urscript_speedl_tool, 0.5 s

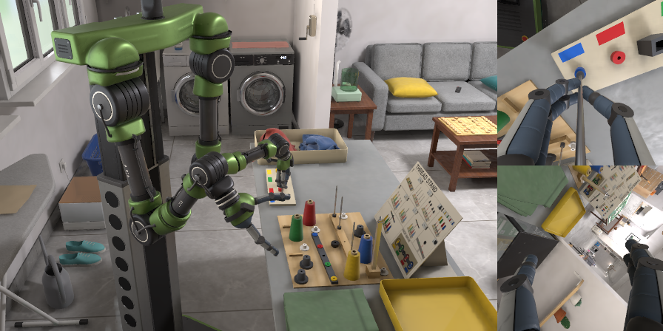R 74 702 1059, 84 49 22, 19 -65 74, 126, tips 0 -75 146, 12 74 147, -12 74 147. L 151 1043 1881, 0 100 -1, 48 1 88, 0, tips 0 7 145, 12 -8 147, -12 -4 145. Base. Camera 1932, 0 45 89, 100 0 0

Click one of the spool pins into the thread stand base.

speedl(in_tool([0.000, -0.001, 0.000, 0.00, 0.00, 0.00]), a=5) # right
rq_move(0) # right
set_thumb([0.000, 0.000, 0.000]) # right
set_index([0.000, 0.000, 0.000]) # right
set_middle([0.000, 0.000, 0.000]) # right
speedl(in_tool([0.001, 0.000, -0.017, 0.00, 0.00, 0.00]), a=5) # left
rq_move(255) # left
set_thumb([0.000, -0.005, -0.003]) # left
set_index([0.000, 0.000, 0.000]) # left
set_middle([0.000, 0.002, 0.000]) # left
set_base([0.000, 0.000, 0.000])
